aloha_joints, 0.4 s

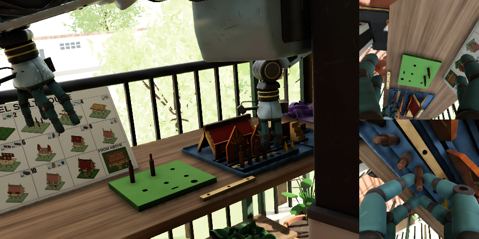R joints 17 80 -65 129 48 -63 105, 264 -293 64, 0 0 -100, 68 -74 0, 7, tips 19 -11 130, 19 12 131, -19 6 128, -19 -5 128. L joints 47 71 -47 115 88 -88 -137, 423 277 258, 2 -21 -98, 100 7 0, 112, tips 19 66 131, 19 -66 131, -19 -66 131, -19 66 131. Torso joints 799. Base. Camera -298 556 398, 73 -65 -23, -68 -73 -11
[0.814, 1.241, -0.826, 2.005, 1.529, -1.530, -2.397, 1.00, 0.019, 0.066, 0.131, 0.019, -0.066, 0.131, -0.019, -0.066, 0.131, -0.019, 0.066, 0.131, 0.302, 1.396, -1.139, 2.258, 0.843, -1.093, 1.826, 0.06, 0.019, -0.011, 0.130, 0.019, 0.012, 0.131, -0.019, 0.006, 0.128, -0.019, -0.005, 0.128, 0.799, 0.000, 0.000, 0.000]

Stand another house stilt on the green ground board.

[0.814, 1.240, -0.826, 2.004, 1.528, -1.530, -2.397, 0.99, 0.019, 0.066, 0.131, 0.019, -0.066, 0.131, -0.019, -0.066, 0.131, -0.019, 0.066, 0.131, 0.402, 1.487, -1.029, 2.430, 1.024, -1.240, 1.838, 0.00, 0.019, -0.001, 0.125, 0.019, -0.006, 0.122, -0.019, -0.006, 0.122, -0.019, 0.006, 0.122, 0.799, 0.000, 0.000, 0.000]
